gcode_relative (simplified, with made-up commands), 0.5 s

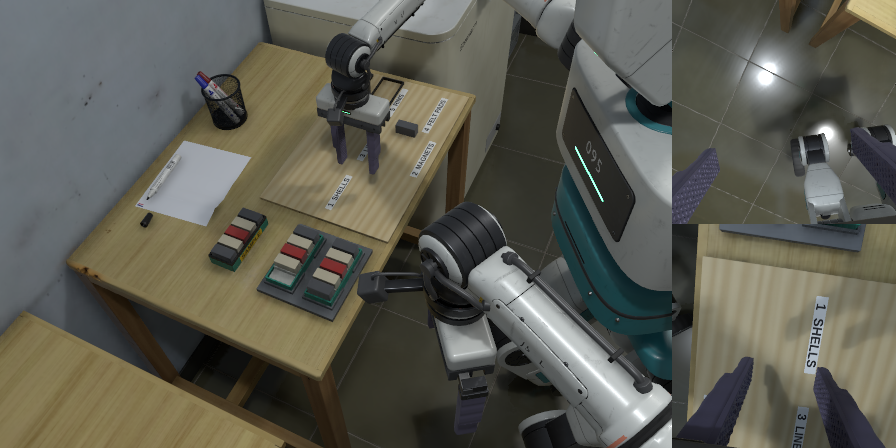R 428 -350 90, 1 0 -100, 81 -58 1, 59. L 385 214 300, 0 0 -100, 0 -100 0, 128. Base. Camera 493 542 1036, 0 -62 -79, -99 13 -10

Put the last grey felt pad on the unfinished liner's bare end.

T1 G91 G1 X-74.0 Y-81.9 Z-8.7
